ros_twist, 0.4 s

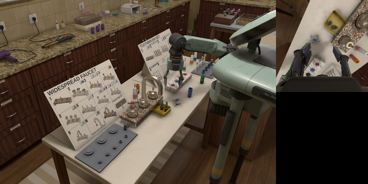R 521 28 1004, 1 1 -100, 66 75 1, 68. Base. Camera -210 918 1664, 64 -55 -54, -65 -76 0

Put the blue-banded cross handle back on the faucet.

twist: {linear: {x: -0.057, y: -0.062, z: -0.140}, angular: {x: 0.00, y: 0.01, z: 0.38}}
gripper: {position: 0.068}
cmd_vel: {linear: {x: 0.000, y: 0.000}, angular: {z: 0.000}}
